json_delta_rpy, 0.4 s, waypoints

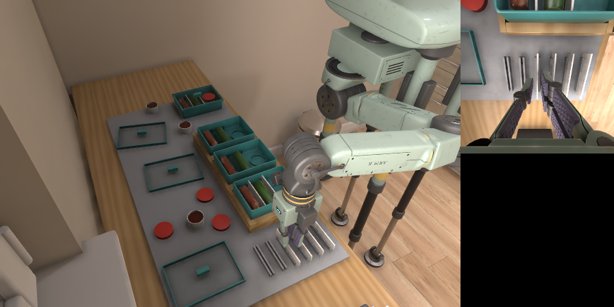R 595 307 68, 0 0 -100, -100 -1 0, 15. Base. Camera 897 640 715, -31 -67 -67, -90 43 0

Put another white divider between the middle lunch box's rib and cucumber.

{"arm": {"position": {"x": -0.2, "y": -0.2, "z": -17.9}, "rotation": {"roll": 0.0, "pitch": 0.0, "yaw": -0.5}}}
